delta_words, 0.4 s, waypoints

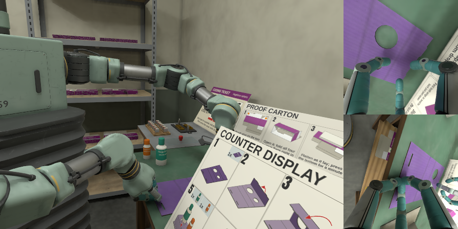R -43 399 601, 38 81 45, 87 -48 12, 0, tips 0 -6 144, 7 4 145, -5 5 144. L 189 381 693, 4 100 2, 18 -2 98, 47, tips 0 30 132, 28 -18 146, -26 -18 133. Base. Camera 413, 1 22 98, 100 -3 0

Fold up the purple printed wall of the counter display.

R down 3 tipaway 0t500502500i493496496m509489492 L left 20 up 10 near 10 tipnear 2 tipleft 6 close 1t500500499i500501500m500500500 B500500500
